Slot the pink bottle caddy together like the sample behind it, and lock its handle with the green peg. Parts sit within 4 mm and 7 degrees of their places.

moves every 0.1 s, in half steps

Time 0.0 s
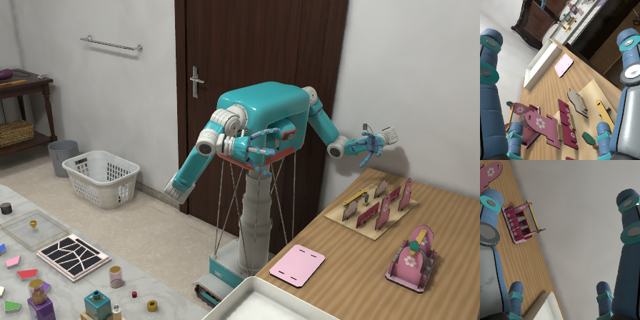C525 R532627547599507488491466406126t500427623i572500623m500572623r428500623e451684582 L636662637426508434434506575126t500573623i573500623m500427623r427500623e635692720

R498498501 L498498501
B500500495
B500500482
B500500463
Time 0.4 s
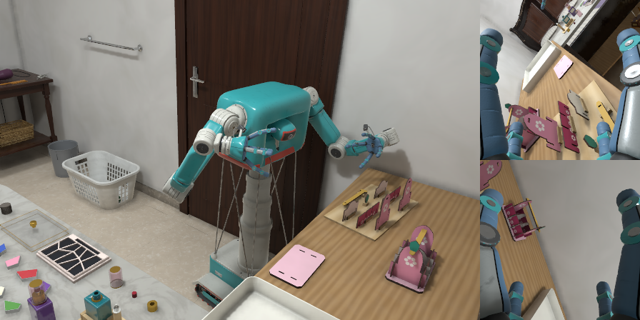C525 R528627547599507485488466407126t500427623i572500623m500572623r428500623e449684583 L635662634423507436436506577126t500573623i573500623m500427623r427500623e635692718

L498496501 B500499448
R498498501 L499498498 B500498439
B500497435
R498498501 B500495438
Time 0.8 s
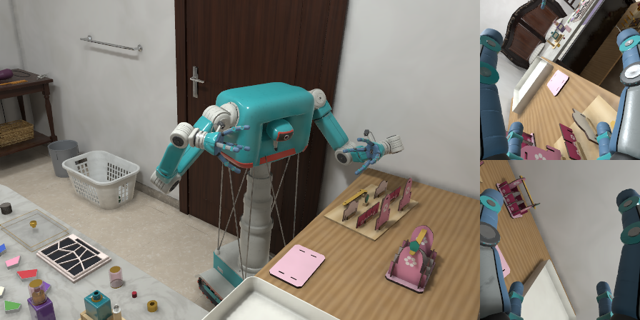C525 R505627551595507468472466410126t500427623i572500623m500572623r428500623e434684600 L626662618413507451451506587126t500573623i573500623m500427623r427500623e641692702

L500498500 B500493449
B501492463
B501490481
R502498499
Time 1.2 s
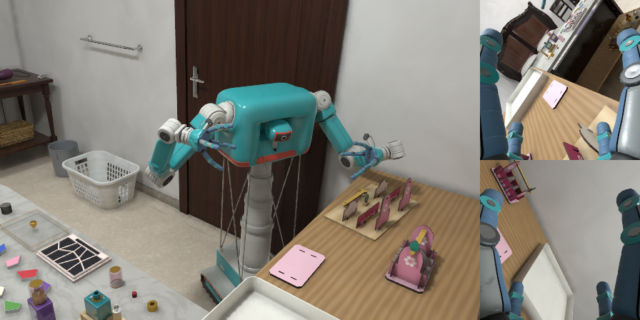C525 R494628554591507460464466413126t500427623i572500623m500572623r428500623e427684612 L620662610409508458459506591126t500573623i573500623m500427623r427500623e643692690

R503496501 L501496504
hold
hold
hold
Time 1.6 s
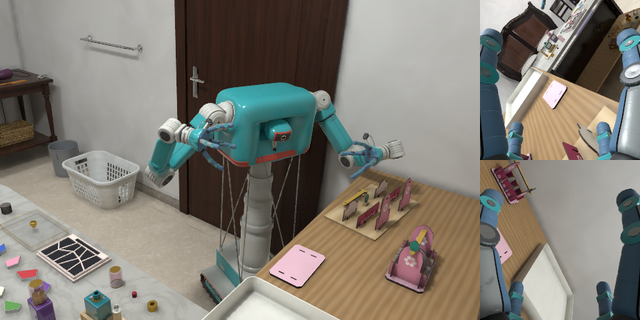C525 R494627555591507460464466413126t500427623i572500623m500572623r428500623e426684612 L620662611409508458459506591126t500573623i573500623m500427623r427500623e643692690

B500500500
R499492503 L498492501
R498480505e502486499 L497480503e507480506
R500470500e504472500 L500468500e510462509
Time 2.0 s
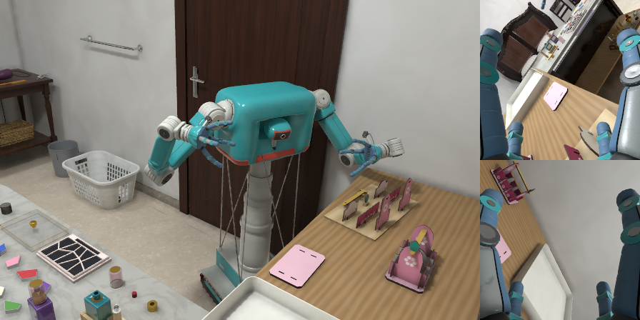C525 R494625555591507460464466413126t500427623i572500623m500572623r428500623e426682612 L620659611409508459459506591126t500573623i573500623m500427623r427500623e643690691

R502458499e503462501 L502458499e509454507
R499448503e500456494 L499448503e510450505
R498448501e500454494 L499448503e508452505
R500452500e500456496 L501452502e506454504
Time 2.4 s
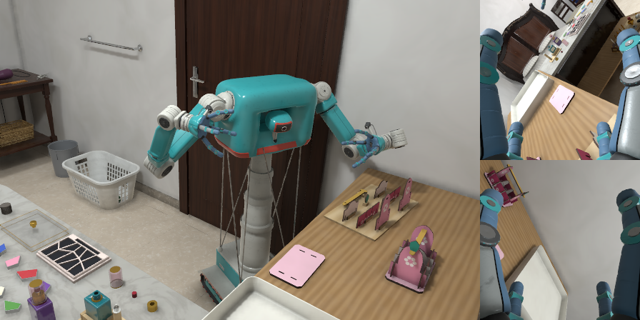C525 R494614555591507460464466413126t500427623i572500623m500572623r428500623e426673611 L620648611409508459459506591126t500573623i573500623m500427623r427500623e646680692

R500456500e500460500 L501456502e503456503
R501456502e501460502 L498458501e501458504
R499458503e501460502 L498458501e501458504
R499460503e501462502 L501460502e501458504
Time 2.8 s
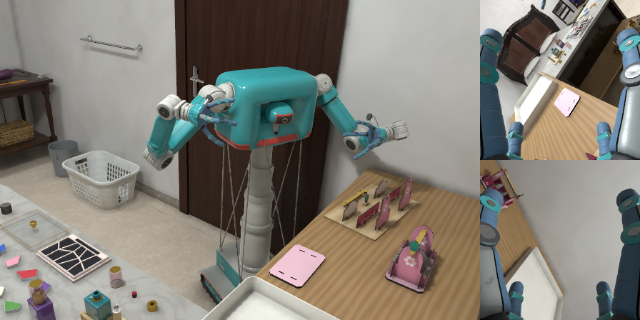C525 R494605555591507460464466413126t500427623i572500623m500572623r428500623e426664610 L620639611409508459459506591126t500573623i573500623m500427623r427500623e647670692

R500460500e501462502 L501460502e501458504
R500460500e501462502 L500460500e501458504
R500458500e501462502 L500460500e501458504
R500458500e501460502 L500458500e503456503
